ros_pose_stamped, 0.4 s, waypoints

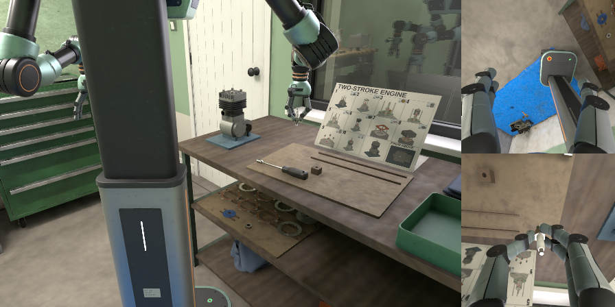R 420 -488 176, 0 0 -100, 57 82 0, 5, tips 0 -12 145, 12 10 147, -12 10 146. L 277 252 240, 0 0 -100, 0 -100 0, 126, tips 0 75 145, 12 -74 147, -12 -74 147. Base. Camera -784 -250 540, 92 3 -40, 2 -100 -2
right_pose: {position: {x: 0.4198, y: -0.4880, z: 0.1762}, orientation: {x: -0.297, y: -0.955, z: -0.002, w: 0.000}}
right_gripper: {position: 0.0049}
right_thumb: {thumb_x: 0.0000, thumb_y: -0.0119, thumb_z: 0.1453}
right_index: {index_x: 0.0115, index_y: 0.0105, index_z: 0.1468}
right_middle: {middle_x: -0.0115, middle_y: 0.0097, middle_z: 0.1464}
left_pose: {position: {x: 0.2767, y: 0.2519, z: 0.2397}, orientation: {x: 1.000, y: -0.001, z: -0.001, w: 0.002}}
left_gripper: {position: 0.1261}
left_thumb: {thumb_x: 0.0000, thumb_y: 0.0751, thumb_z: 0.1455}
left_index: {index_x: 0.0115, index_y: -0.0741, index_z: 0.1465}
left_middle: {middle_x: -0.0115, middle_y: -0.0741, middle_z: 0.1465}
base: {forward: 0.0000, left: 0.0000, turn_left: 0.000}

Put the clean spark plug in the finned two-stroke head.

right_pose: {position: {x: 0.4980, y: -0.4326, z: 0.2228}, orientation: {x: -0.019, y: -1.000, z: -0.002, w: 0.001}}
right_gripper: {position: 0.0000}
right_thumb: {thumb_x: 0.0000, thumb_y: -0.0015, thumb_z: 0.1407}
right_index: {index_x: 0.0115, index_y: 0.0024, index_z: 0.1438}
right_middle: {middle_x: -0.0115, middle_y: -0.0002, middle_z: 0.1425}
left_pose: {position: {x: 0.2769, y: 0.2517, z: 0.2398}, orientation: {x: 1.000, y: -0.001, z: -0.001, w: 0.003}}
